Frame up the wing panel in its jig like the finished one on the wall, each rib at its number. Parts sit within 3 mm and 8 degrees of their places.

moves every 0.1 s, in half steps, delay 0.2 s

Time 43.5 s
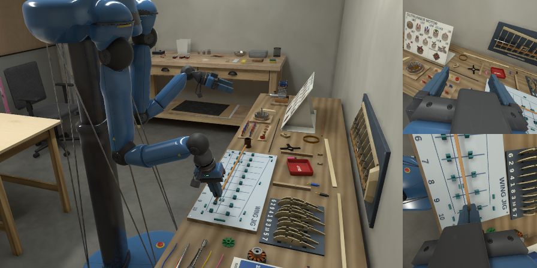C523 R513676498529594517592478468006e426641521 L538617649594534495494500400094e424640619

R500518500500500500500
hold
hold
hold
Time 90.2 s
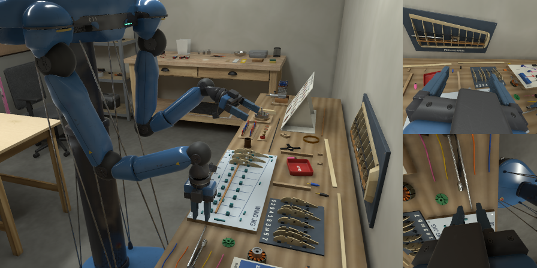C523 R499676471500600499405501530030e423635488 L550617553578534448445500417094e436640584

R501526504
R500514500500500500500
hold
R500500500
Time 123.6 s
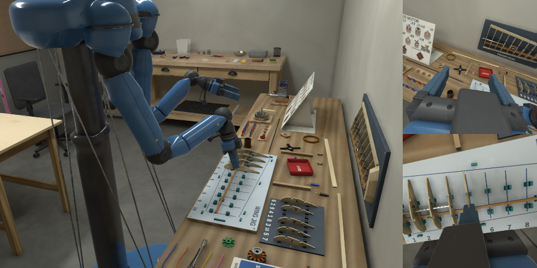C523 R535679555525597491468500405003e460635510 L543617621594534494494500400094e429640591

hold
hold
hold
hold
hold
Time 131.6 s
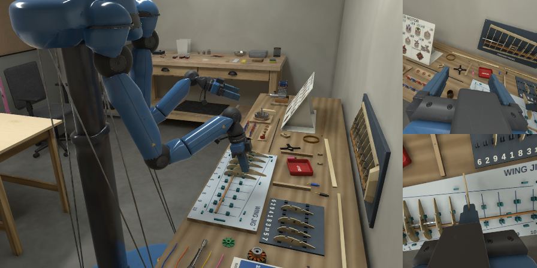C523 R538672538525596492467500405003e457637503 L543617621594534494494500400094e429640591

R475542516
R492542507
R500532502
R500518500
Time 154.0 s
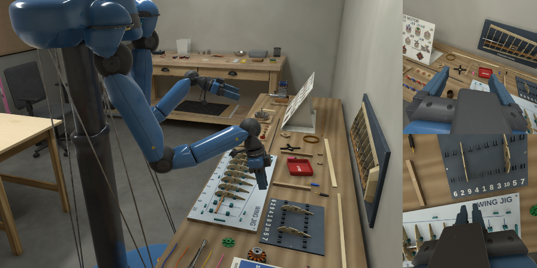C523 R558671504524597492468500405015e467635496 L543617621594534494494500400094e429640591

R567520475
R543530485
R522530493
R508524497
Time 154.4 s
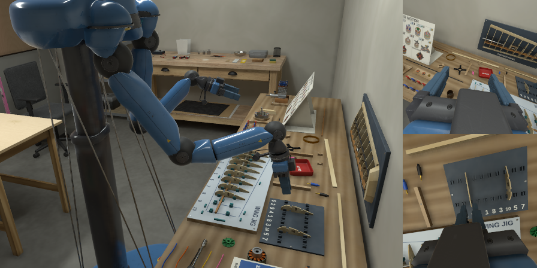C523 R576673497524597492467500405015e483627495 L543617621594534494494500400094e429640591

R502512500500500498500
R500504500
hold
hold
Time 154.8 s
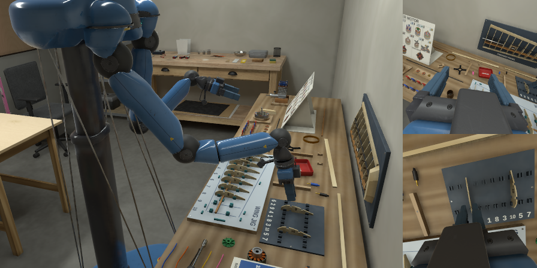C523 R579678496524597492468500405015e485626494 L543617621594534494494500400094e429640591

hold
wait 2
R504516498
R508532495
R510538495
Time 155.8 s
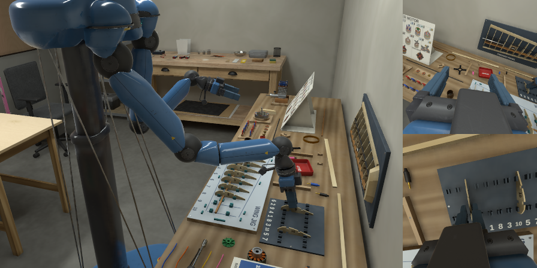C523 R581686495524597492468500405015e487624494 L543617621594534494494500400094e429640591

hold
hold
R498500500500500500486
hold
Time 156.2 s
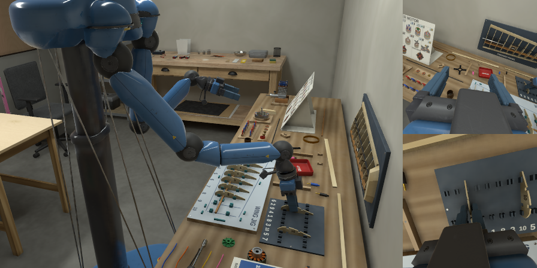C523 R582689495525597492468500405015e488624494 L543617621594534494494500400094e429640591

hold
hold
hold
hold
hold
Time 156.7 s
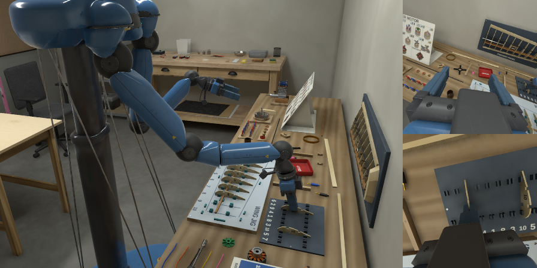C523 R582689495525597492467500405003e488624494 L543617621594534494494500400094e429640591

hold
R500478500
R500454500
R494440500
R480438503
R446450508
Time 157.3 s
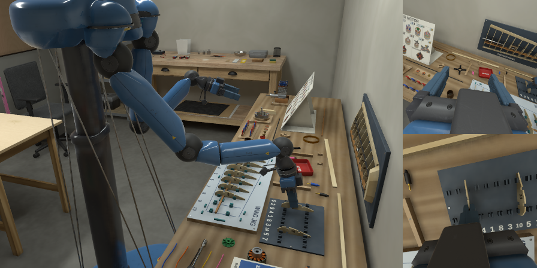C523 R582684495525597492468500405003e488624494 L543617621594534494494500400094e429640591

R415468512
R397484515
R391492517
R391498517
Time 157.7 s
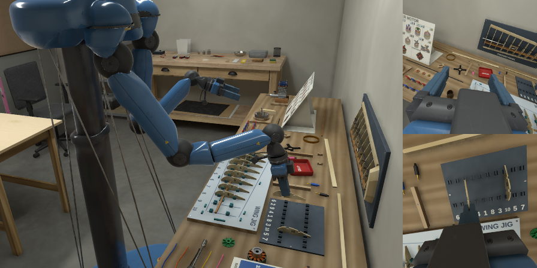C523 R571673496525596492468500405003e478630494 L543617621594534494494500400094e429640591

R391500515
R391498515
R391496515
R391502515
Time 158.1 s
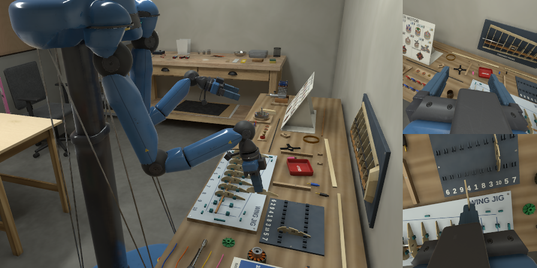C523 R547672500525596492468500405003e457638494 L543617621594534494494500400094e429640591

R397512515
R425528511
R456544507
R482546503
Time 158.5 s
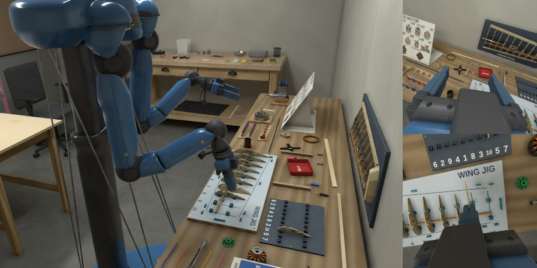C523 R523672503525596492467500405003e435641491 L543617621594534494494500400094e429640591

R496538500
R500522500
hold
hold
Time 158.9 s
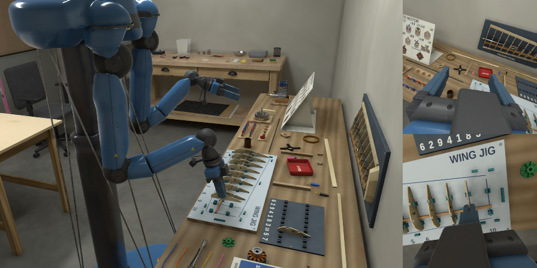C523 R518681504525597492468500405003e428641489 L543617621594534494494500400094e429640591

hold
hold
hold
hold
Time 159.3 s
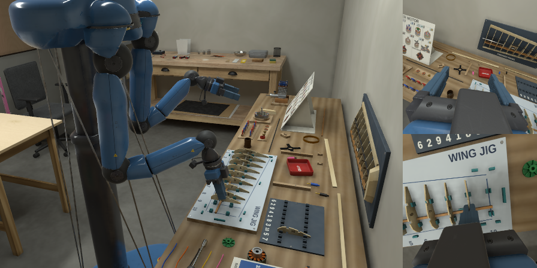C523 R517682504525597492467500405003e427641488 L543617621594534494494500400094e429640591

R502504500
R502510500
R500514500
R500516500
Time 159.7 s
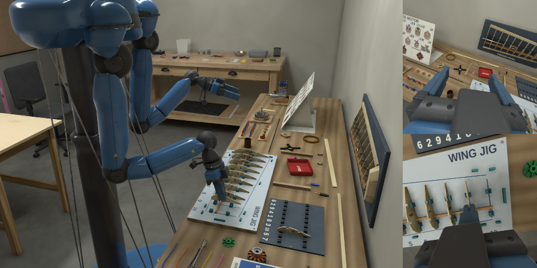C523 R518683504525597492468500405003e427641488 L543617621594534494494500400094e429640591

R500514500
R500514500
hold
R500502500
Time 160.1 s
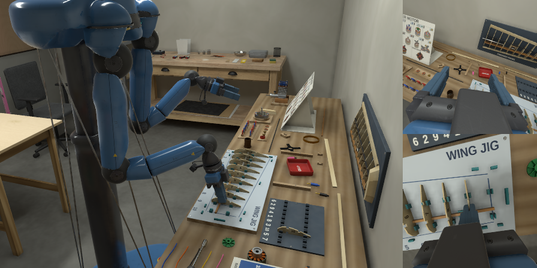C523 R518686504525597492467500405003e427641488 L543617621594534494494500400094e429640591

hold
hold
R500502500498500500512
hold
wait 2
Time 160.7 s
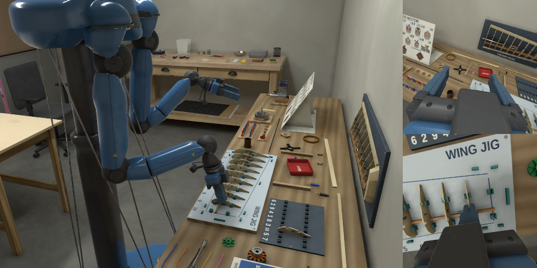C523 R518687504524597491467499405003e427641488 L543617621594534494494500400094e429640591

hold
R500498500
hold
hold
hold
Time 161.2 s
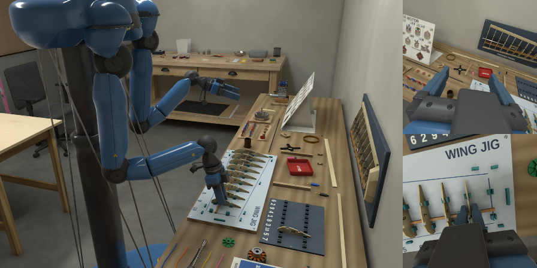C523 R518687504524597491467499405015e427641488 L543617621594534494494500400094e429640591

hold
R496478500
R494456500
R502448494
R517450485
R544464465
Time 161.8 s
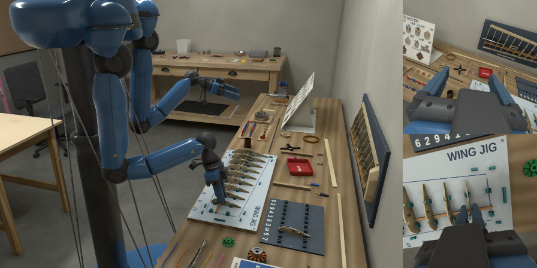C523 R517681504525597491468499405015e428641489 L543617621594534494494500400094e429640591

R569478447
R580486440500500500500
R582492440
R582492438
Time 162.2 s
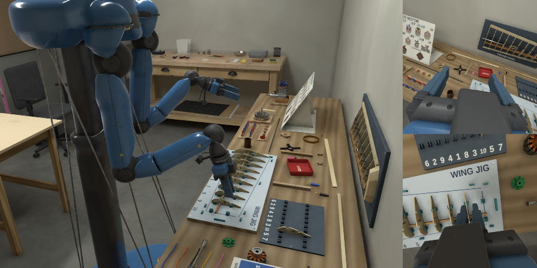C523 R526674497525597491467500405015e436641491 L543617621594534494494500400094e429640591

R580490438
R580488438
R580490440
R582496440
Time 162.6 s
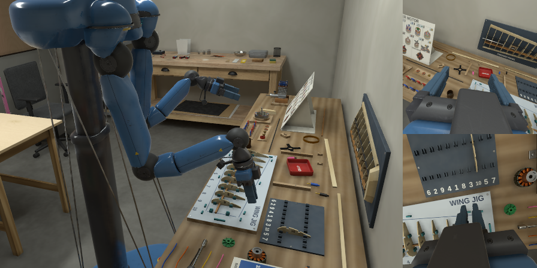C523 R545672483524597491468500405015e454639490 L543617621594534494494500400094e429640591

R578504443
R563518458
R542530473
R523532486
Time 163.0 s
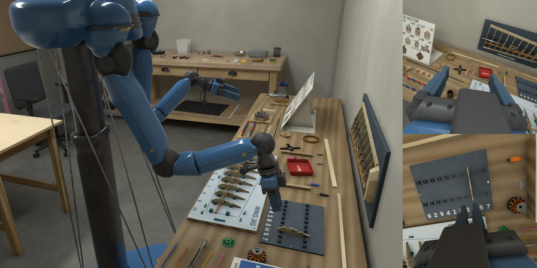C523 R563671470524597491468500405015e471633485 L543617621594534494494500400094e429640591

R510524495
R502514500
hold
hold
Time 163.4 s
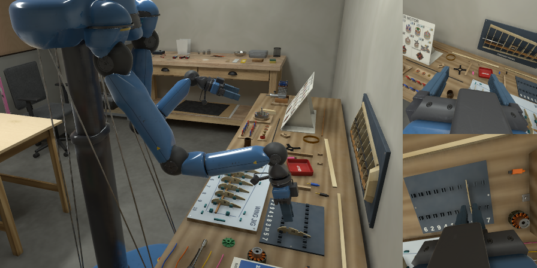C523 R569678466524597491468500405015e477631484 L543617621594534494494500400094e429640591

hold
hold
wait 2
R504516500
R508534497502500500500
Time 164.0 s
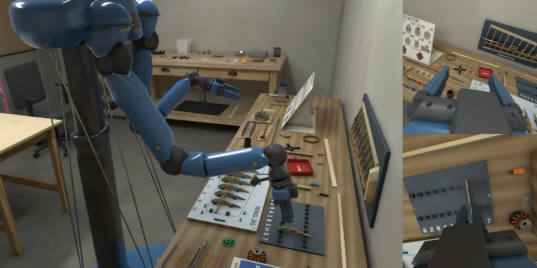C523 R569678466525596491468500405015e476631484 L543617621594534494494500400094e429640591

R510540497
R510536497
R506528498
R504520498
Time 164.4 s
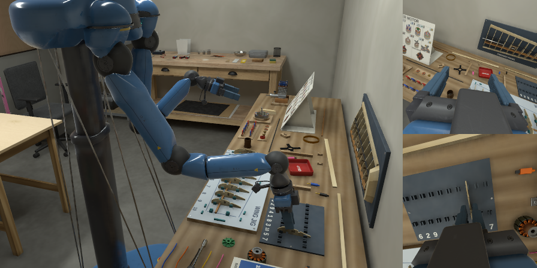C523 R571685465524597492468500405015e477630483 L543617621594534494494500400094e429640591

hold
hold
R500500500500500500486
hold
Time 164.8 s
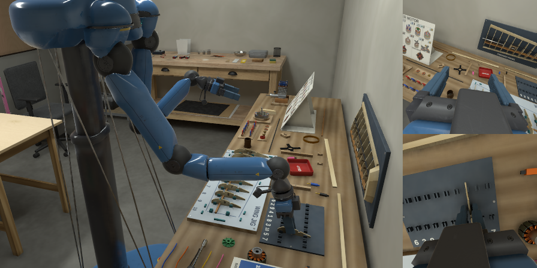C523 R572689465525597492468500405015e479630483 L543617621594534494494500400094e429640591

hold
hold
hold
hold
hold
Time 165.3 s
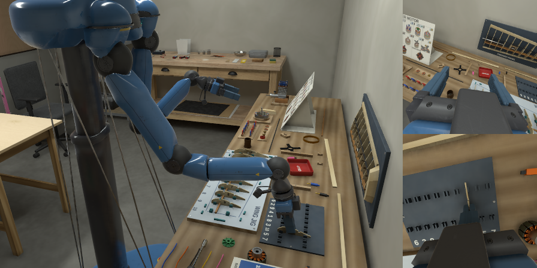C523 R572689465525597492468500405003e479630483 L543617621594534494494500400094e429640591

hold
R500478500
R498454500
R492440503
R482438507
R455450521
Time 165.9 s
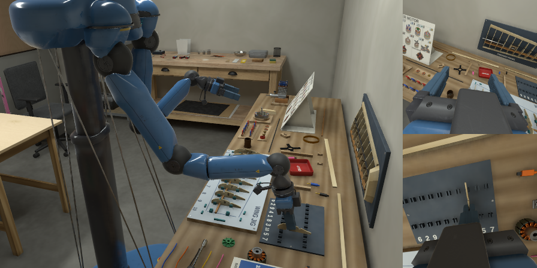C523 R572684465525597492468500405003e478630483 L543617621594534494494500400094e429640591

R424466535
R407482542
R401494545
R399498545
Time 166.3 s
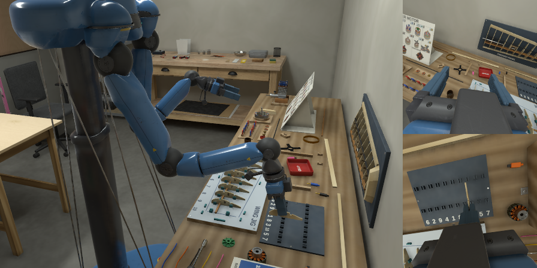C523 R560673471525596492468500405003e465636487 L543617621594534494494500400094e429640591

R401498545
R401498545
R401498545
R403502545
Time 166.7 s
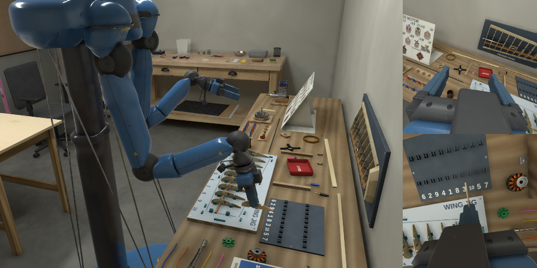C523 R540672479525596492468500405003e450640489 L543617621594534494494500400094e429640591

R409510542
R432528531
R461544517
R484546507
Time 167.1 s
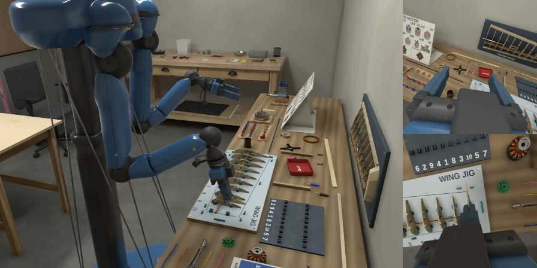C523 R519672489525596492468500405003e428641490 L543617621594534494494500400094e429640591

R496538502
R500522500
hold
hold
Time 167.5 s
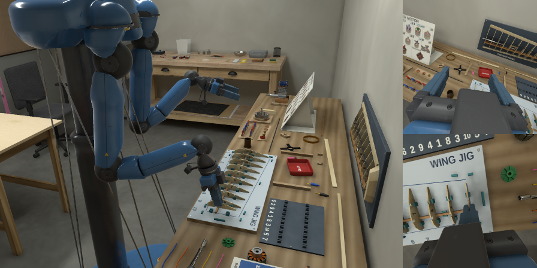C523 R513681491525597492468500405003e421640489 L543617621594534494494500400094e429640591

hold
hold
hold
hold
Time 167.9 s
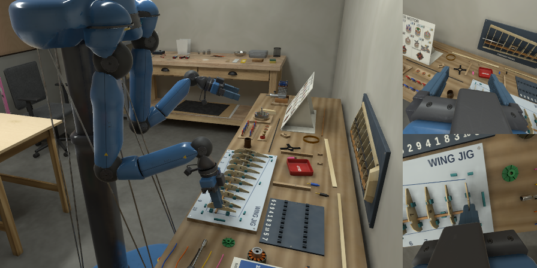C523 R513682491525597492468500405003e421640489 L543617621594534494494500400094e429640591

R500504500
R500510500
R500514500
R500516500
R500516500
R500514500
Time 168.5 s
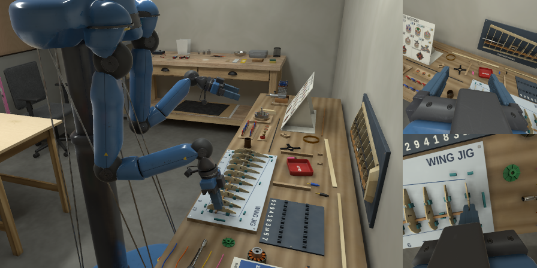C523 R513684491525597492468500405003e420640489 L543617621594534494494500400094e429640591

hold
R500502500
hold
hold
